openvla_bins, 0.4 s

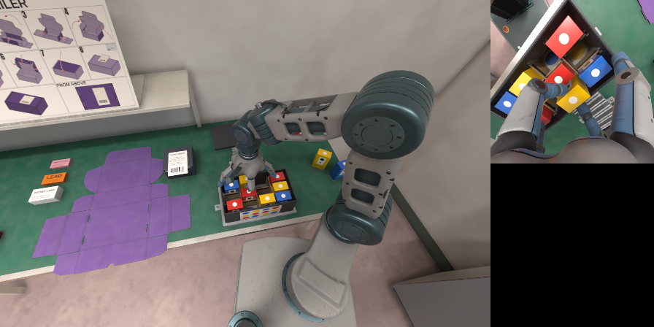R 8 56 718, -1 55 83, -19 -82 54, 28, tips 0 -23 156, 98 0 155, 0 23 157, -98 0 156. Base. Head 6 56. Camera 742, 0 -56 -83

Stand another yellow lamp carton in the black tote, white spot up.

130 122 125 128 128 128 59 128 118 131 128 128 128 128 142 132 128 128 128 128 128 128 128 128
